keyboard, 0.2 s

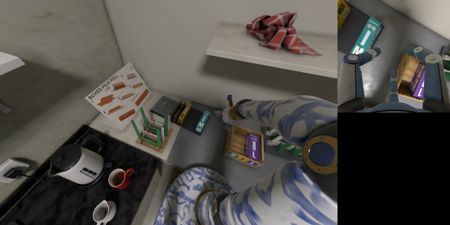R 325 543 389, 17 87 46, 88 7 -46, 66, tips 0 -41 147, 35 20 147, -36 20 147. Base. Camera 1527, 0 78 62, 100 0 0

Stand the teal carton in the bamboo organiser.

> a21 f13 w17 k7 j3
